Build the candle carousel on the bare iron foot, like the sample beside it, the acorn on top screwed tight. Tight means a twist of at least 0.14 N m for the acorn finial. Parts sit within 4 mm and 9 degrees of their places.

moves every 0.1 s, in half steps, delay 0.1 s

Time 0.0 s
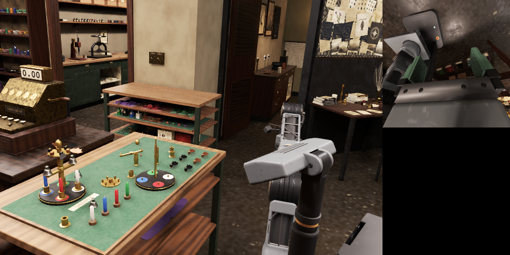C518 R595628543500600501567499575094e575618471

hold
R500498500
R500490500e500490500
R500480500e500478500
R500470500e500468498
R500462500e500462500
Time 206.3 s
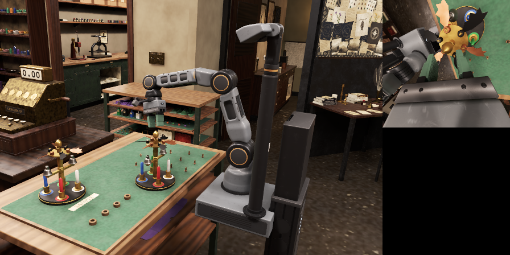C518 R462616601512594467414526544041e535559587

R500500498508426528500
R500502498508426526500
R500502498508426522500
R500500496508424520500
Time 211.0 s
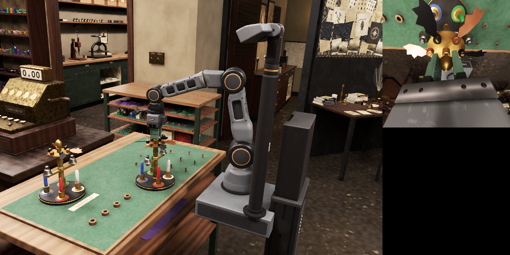C518 R463627597500600500542500591025e543557581

R500502502500610500500
R500502502500612500500
R500502502500612500500
R500502502500612500500
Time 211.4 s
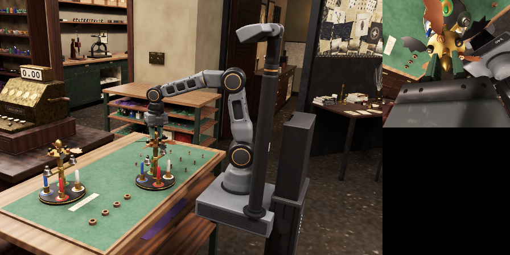C518 R463627597499600500595501530025e543557581

R500502502500612500500
R500502502500610500500
R500502500500610500500
R500502500500612500500
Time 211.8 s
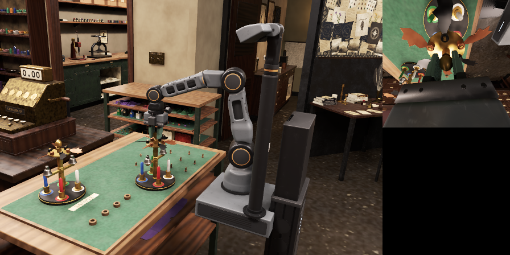C518 R463628597499600500586501449025e543557581

R500502500500612500500
R500502500500612500500
R500502500500604500500
R500502500500564500500
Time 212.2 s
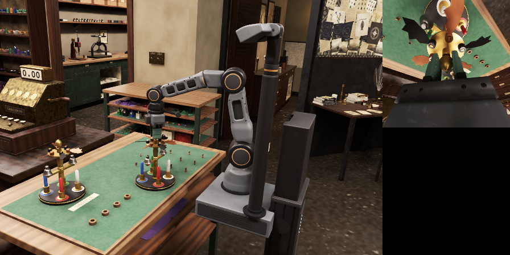C518 R462628597499600500520500402025e543557581

R500502500500522500500
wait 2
R500502500500500500510
R500502500500500500509
hold
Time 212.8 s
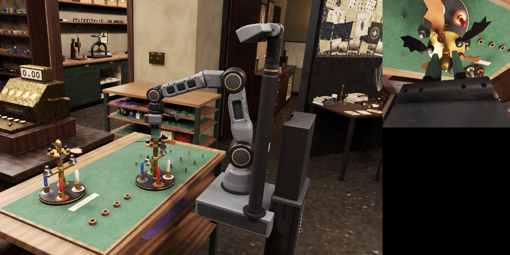C518 R462628597499600500501500400025e543557581

hold
hold
hold
R500498500500474500500
